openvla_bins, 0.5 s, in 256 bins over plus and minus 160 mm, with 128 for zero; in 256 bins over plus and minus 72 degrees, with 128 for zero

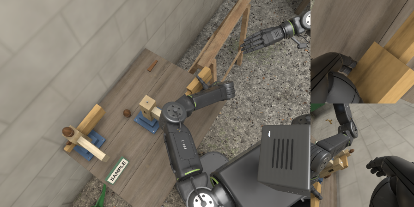R 386 -217 858, -49 21 85, -79 31 -53, 81, tips 12 -22 96, 17 101 97, 3 100 99, -11 101 95, -24 98 78. L 225 -104 1099, -56 -59 58, -29 -51 -81, 81, tips 11 8 104, 17 -88 103, -1 -84 110, -19 -82 102, -27 -95 81. Base. Camera 1147, -6 -36 -93

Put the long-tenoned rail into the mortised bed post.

128 128 128 128 128 128 255 128 128 128 128 128 128 128 128 128 128 128 128 128 128 128 55 105 143 139 110 132 209 128 128 128 128 128 128 128 128 128 128 128 128 128 128 128 128 128 128
